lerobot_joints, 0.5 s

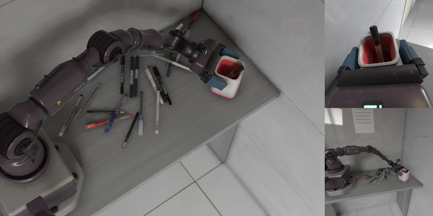R joints -16 84 -9 49 -81 60 -51, 618 -36 81, 49 -81 -31, -85 -52 0, 94. Camera 6 -539 1248, 29 38 -88, 82 -57 2
{"j1.pos": -15.8, "j2.pos": 83.8, "j3.pos": -8.7, "j4.pos": 49.5, "j5.pos": -80.8, "j6.pos": 60.0, "j7.pos": -50.5, "grip.pos": 100}

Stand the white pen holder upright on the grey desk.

{"j1.pos": -21.3, "j2.pos": 69.0, "j3.pos": -6.0, "j4.pos": 65.6, "j5.pos": -81.0, "j6.pos": 65.0, "j7.pos": -48.7, "grip.pos": 100}
